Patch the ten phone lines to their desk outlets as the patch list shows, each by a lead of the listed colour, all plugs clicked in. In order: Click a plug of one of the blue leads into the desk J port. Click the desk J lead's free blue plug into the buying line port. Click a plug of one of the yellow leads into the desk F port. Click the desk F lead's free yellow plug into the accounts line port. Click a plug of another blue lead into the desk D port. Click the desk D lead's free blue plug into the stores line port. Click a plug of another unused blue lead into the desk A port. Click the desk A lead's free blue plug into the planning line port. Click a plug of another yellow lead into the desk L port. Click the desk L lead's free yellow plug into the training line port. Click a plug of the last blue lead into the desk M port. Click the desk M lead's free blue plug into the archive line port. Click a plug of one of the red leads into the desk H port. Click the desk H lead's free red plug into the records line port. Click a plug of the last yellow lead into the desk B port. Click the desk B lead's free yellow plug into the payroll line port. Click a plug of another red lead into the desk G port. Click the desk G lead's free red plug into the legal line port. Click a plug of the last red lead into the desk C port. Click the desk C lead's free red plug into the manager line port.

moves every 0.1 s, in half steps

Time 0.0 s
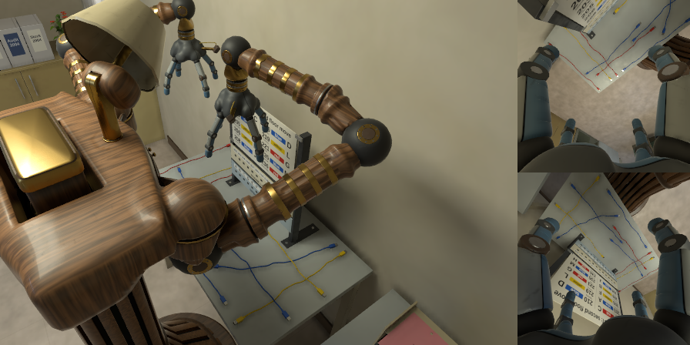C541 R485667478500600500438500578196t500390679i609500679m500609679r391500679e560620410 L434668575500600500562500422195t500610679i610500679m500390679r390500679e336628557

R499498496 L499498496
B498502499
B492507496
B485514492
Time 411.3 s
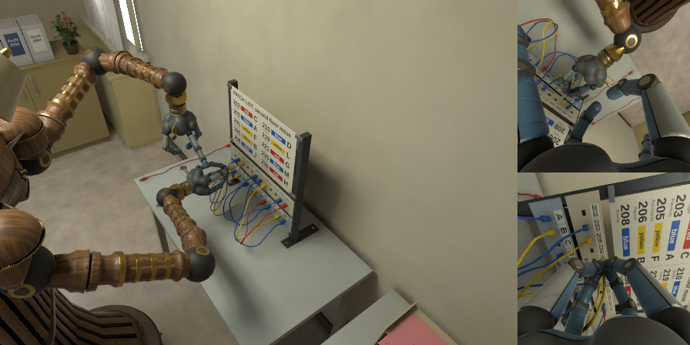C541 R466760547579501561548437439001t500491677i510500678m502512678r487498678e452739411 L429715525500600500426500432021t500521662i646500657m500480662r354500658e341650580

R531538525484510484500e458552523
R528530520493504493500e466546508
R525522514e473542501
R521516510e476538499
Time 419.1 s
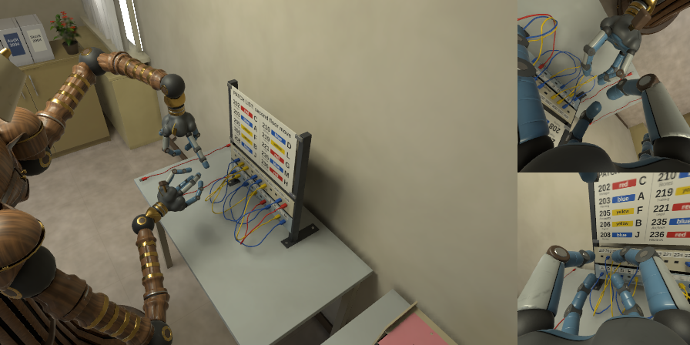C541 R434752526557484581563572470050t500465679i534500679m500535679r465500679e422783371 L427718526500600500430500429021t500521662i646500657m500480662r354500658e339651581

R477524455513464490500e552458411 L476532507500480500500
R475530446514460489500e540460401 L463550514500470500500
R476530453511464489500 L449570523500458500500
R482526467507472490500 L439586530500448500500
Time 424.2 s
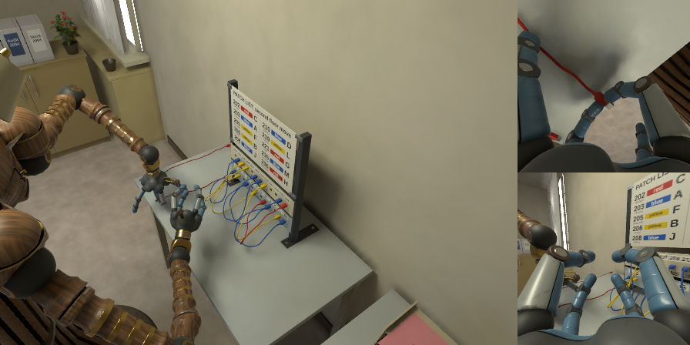C541 R432759513506469595571568518050t500465679i534500679m500535679r465500679e447756347 L384810552500600500554500416009t500514661i631500668m499485661r379500674e299696591

Re501498504 L501400501i492500505r507500503e492430500
L500384508i492500505e480420497
L496378521i491500505e472414492
L486384545i491500504e456418484
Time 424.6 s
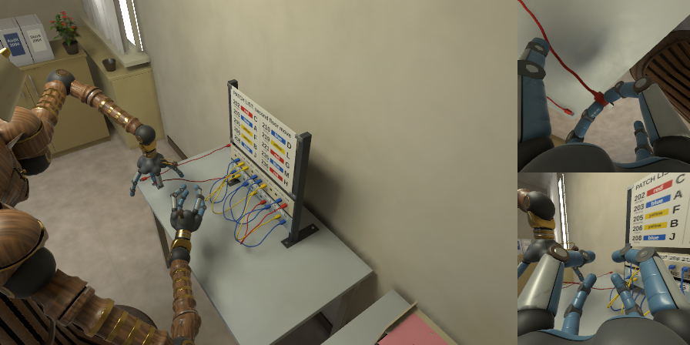C541 R432759513506469595571568518050t500465679i534500679m500535679r465500679e447756347 L383785556500600500554500416009t500514661i621500674m499485661r384500677e294678590

L477396568i493500504e442428479
L472404585e441438475
L469408591
L467410592
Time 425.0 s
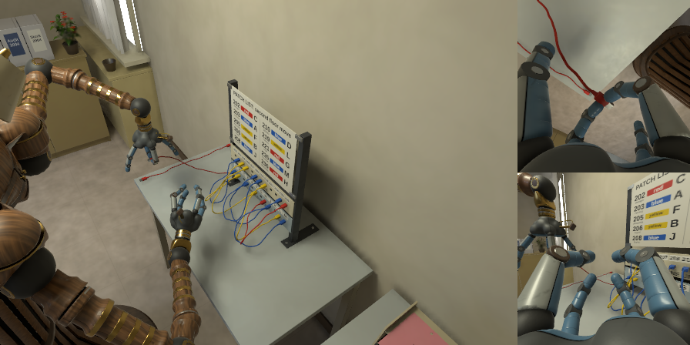C541 R432759513506469595571568518050t500465679i534500679m500535679r465500679e447756347 L377764574500600500554500416009t500514661i616500677m499485661r384500677e280664585

L467410592
L469412593e466462477
L469412593e476462479
L467410592e482470482
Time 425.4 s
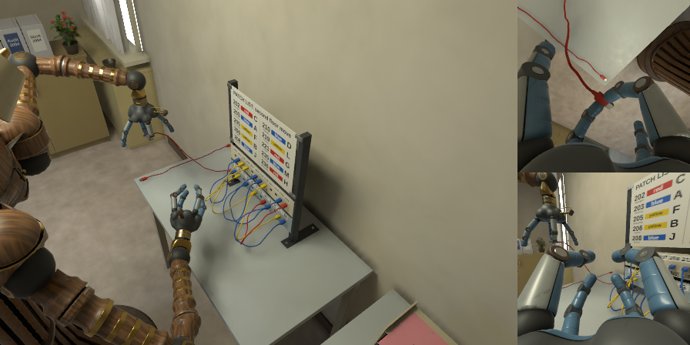C541 R432759513506469595571568518050t500465679i534500679m500535679r465500679e448756347 L371745595500600499554500416009t500514661i616500677m499485661r384500677e271655579

L467410592e486484489
L467410592e493512501
L470414589501502501500
L489422574503518503500
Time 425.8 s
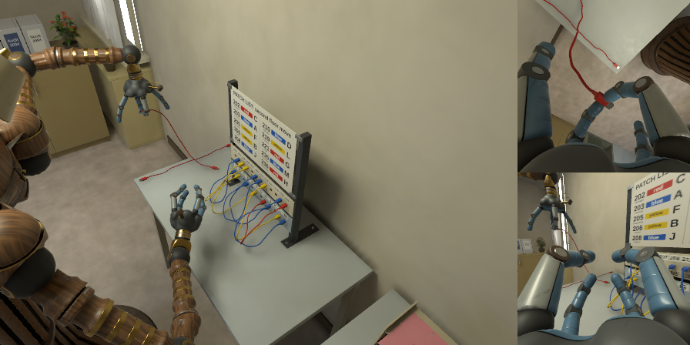C541 R432759513506469595571568518050t500465679i534500679m500535679r465500679e447756347 L366728613500600499553499415009t500514661i616500677m499485661r384500677e267655578

L513434547506536506500
L544476496507550510500
L569518448508562511500e564502524
L581538425508568511500e569504524
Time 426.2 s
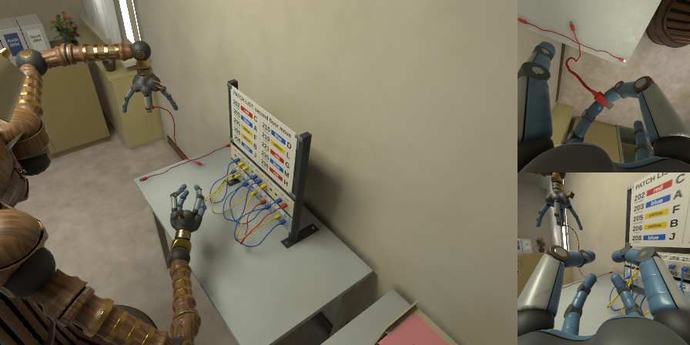C541 R433759513506469595571568518050t500465679i534500679m500535679r465500679e447756347 L376723612494600505512506401009t500514661i616500677m499485661r384500677e278654581

L581540419508566511500e574512525
L581540419507566510500e578514524
L579540421504566510500e583514521
L578540419504566510500e588518520
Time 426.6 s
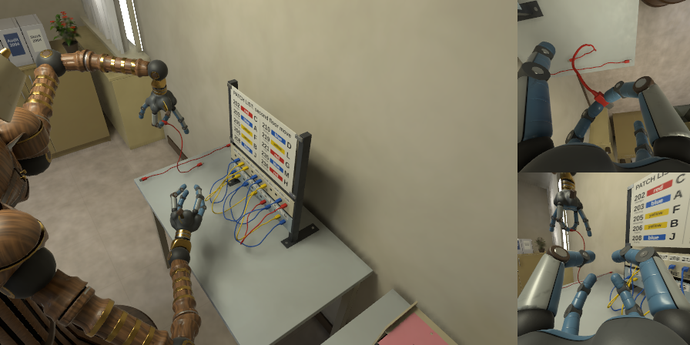C541 R432759513506469595571568518050t500465679i534500679m500535679r465500679e447756347 L394733595490599514461509408009t500514661i616500677m499485661r384500677e294655585

L578540419506566508500e592518516
L579540421506566508500e593518511
L579540421504566510500e598518507
L579540418504566510500
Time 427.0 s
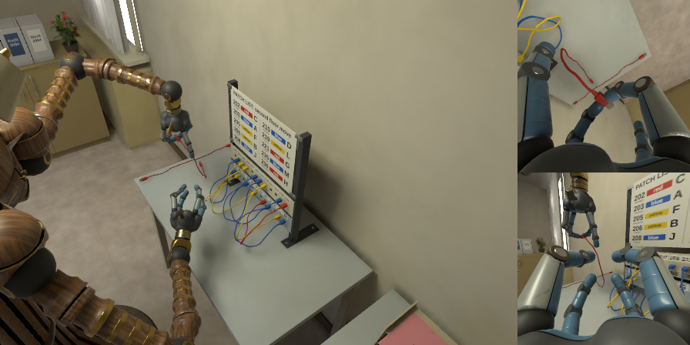C541 R432759513506469595571568518050t500465679i534500679m500535679r465500679e447757347 L412742578492597523420507440009t500514661i616500677m499485661r384500677e314659587

L578540419506566508500
L576538421506566508500e598522493
L572536425506562508500e593518489
L562530435504554507500e578516487
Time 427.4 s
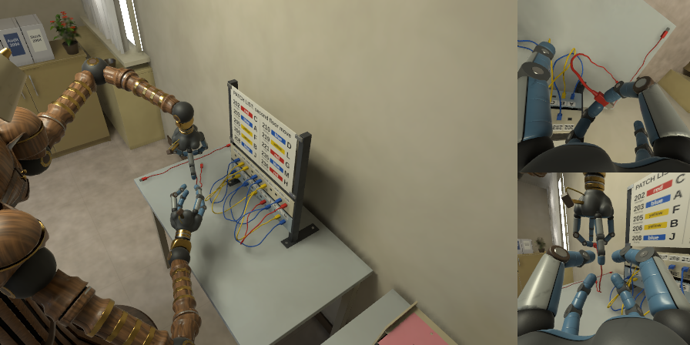C541 R433759513506469595571568518050t500465679i534500679m500535679r465500679e447756347 L428751561497595530401502485009t500514661i616500677m499485661r384500677e336663586

L548524449503542506500e564518487
L533516465501528501500e540512492
L518508479500518500500e525512494
L507502490e514508497
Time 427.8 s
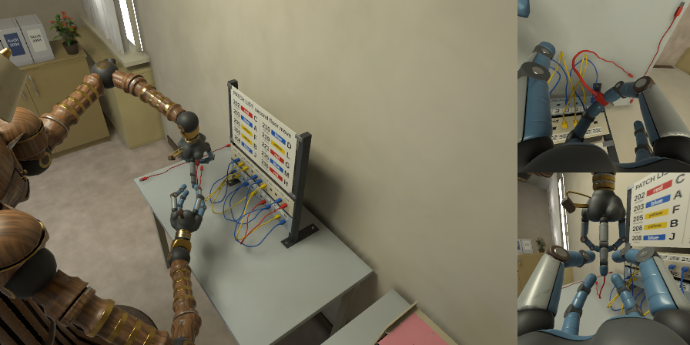C541 R433759513506469595571568518050t500465679i534500679m500535679r465500679e447756347 L435754555501595531400499504009t500514661i616500677m500485661r384500677e345665583

hold
hold
hold
hold
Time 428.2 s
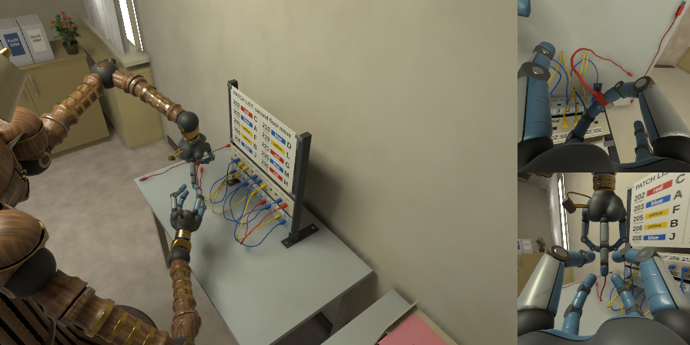C541 R432759513506469595571568518050t500465679i534500679m500535679r465500679e447756347 L435755555501595531400500505009t500514661i616500677m500485661r384500677e345665583

hold
hold
hold
hold
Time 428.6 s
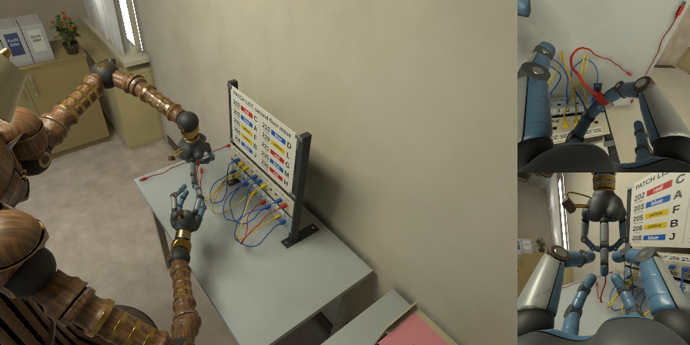C541 R432759513506469595571568518050t500465679i534500679m500535679r465500679e447756347 L435755555501595531400500505009t500514661i616500677m500485661r384500677e345665583

hold
hold
hold
hold
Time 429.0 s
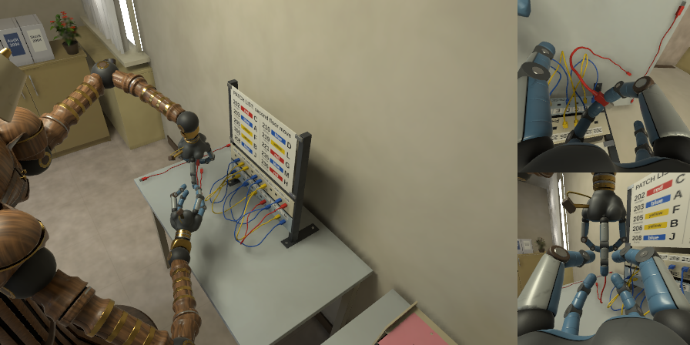C541 R432759513506469595571568518050t500465679i534500679m500535679r465500679e447756347 L435755555501595531400500505009t500514661i616500677m500485661r384500677e345665583

hold
R500494511i499500500m500499500r501500500 L499500487
R501490530500498500500t500506500i495500500m500496500r505500500 L499504476
R503488551t500509500 L497508466
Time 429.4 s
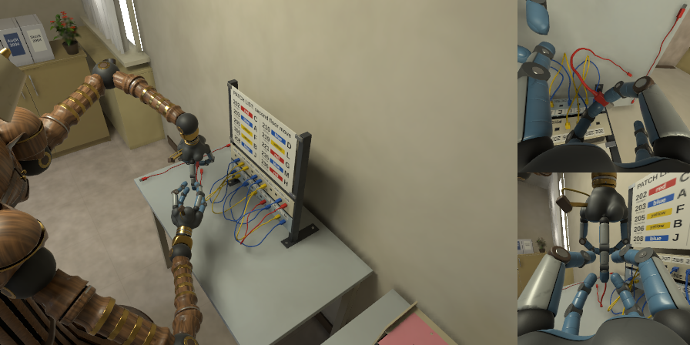C541 R433758518505469595571568519045t500468679i532500679m500533679r467500679e448757350 L435755552501595531400500505009t500514661i616500677m499485661r384500677e346666583

R503488565t500504500i495500500m500495500r505500500e507506564 L497510463
R501498564t500504500i495500500m500495500r505500500 L497510466
R500508557499500499500m500495500r505500500 L496506473
R500510545t500502500i497500499m500497499r503500499 L497502483
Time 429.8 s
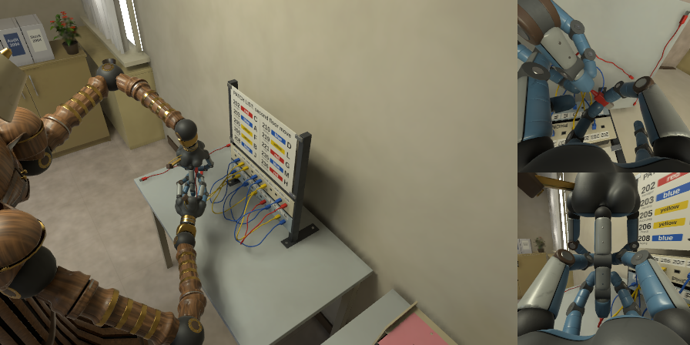C541 R434758531504469595571567519035t500473679i527500679m500528679r472500679e449758363 L434758546501595531400500505009t500514661i616500677m499485661r384500677e350667582

R499506535t500507497i490500495m500491495r509500495
R499500527t500501500i499500500m500499500r501500500
R500496517t500501501i500500502m500500502r500500502e503496523
R499496507t500502502i500500503m500500503r500500503
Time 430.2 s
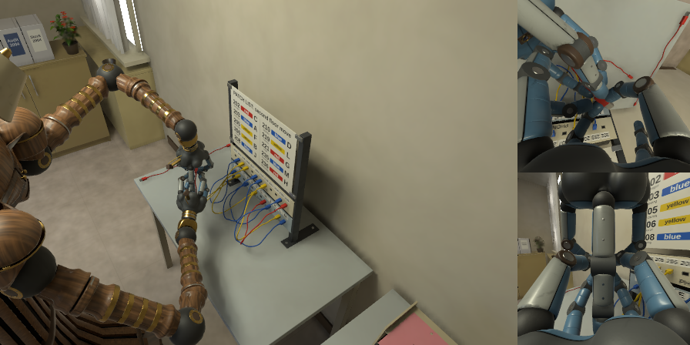C541 R434759538504469595571567519029t500476678i523500678m500525678r476500678e449759370 L434758545501595531400500505009t500514661i616500677m500485661r384500677e350667582

Ri496500501m500497501r503500501
Rt500505500i494500500m500495500r505500500
Rt500506500i493500500m500494500r506500500
Rt500506500i494500500m500494500r506500500
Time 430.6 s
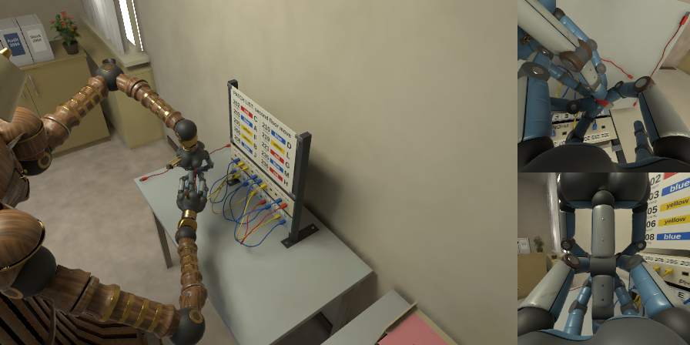C541 R434759538504469595571567518019t500482679i518500680m500520679r480500679e449759370 L434758545501595531400500505009t500514661i616500677m499485661r384500677e350667582

Ri493500499m500494499r506500499
Rt500500499i499500498m500494499r506500499
Rt500504498i494500497m500496498r505500498
Rt500508496i489500494m500493495r508500495
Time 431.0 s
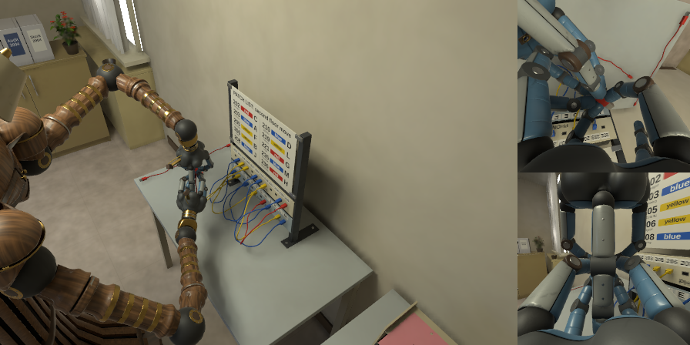C541 R434759538504470595571567518012t500484679i516500679m500516679r484500680e449759370 L434758546501595531400500505009t500514661i616500677m499485661r384500677e350667582

Ri490500496m500493496
Ri492500496m500495497
Rm500494497r505499497 L500498494497502500500
Rt500504498i492500496m500493497r506499497 L499498496486502500500
